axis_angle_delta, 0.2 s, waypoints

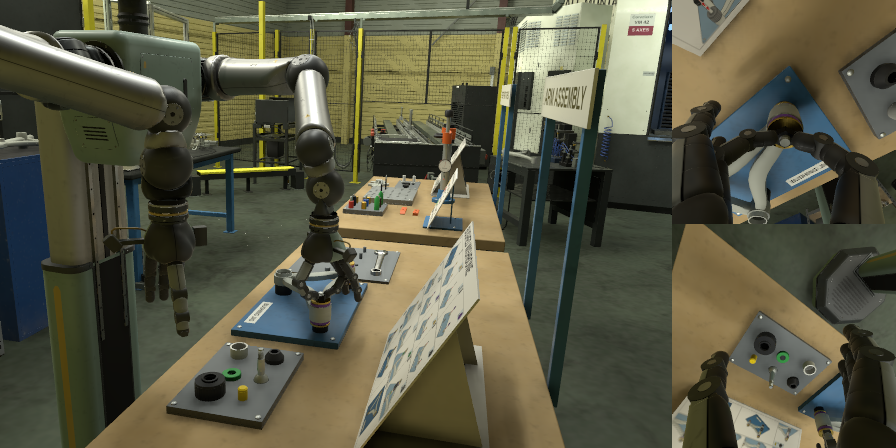R 374 -371 149, -1 0 -100, -71 71 1, 126, tips 0 -75 145, 23 74 147, 0 74 147, -23 74 147. L 533 -80 78, 0 -1 -100, -62 -78 1, 14, tips 0 17 128, 23 -77 145, 0 -14 130, -23 -77 145. Base. Camera 857 -1073 499, -28 93 -24, 96 29 3

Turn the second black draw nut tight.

right position: 0.0 0.0 0.0; rotation: -0.86 -0.51 -0.01 0.1; index: 0.0 0.0 0.0; middle: 0.0 0.0 0.0; ring: 0.0 0.0 0.0
left position: 0.0 0.1 0.0; rotation: 0.12 0.12 0.99 0.5; gripper: 1.3; thumb: 0.0 0.1 0.0; index: 0.0 -0.1 0.0; middle: 0.0 -0.1 0.0; ring: 0.0 0.0 0.0
base: 0.0 0.0 0.0
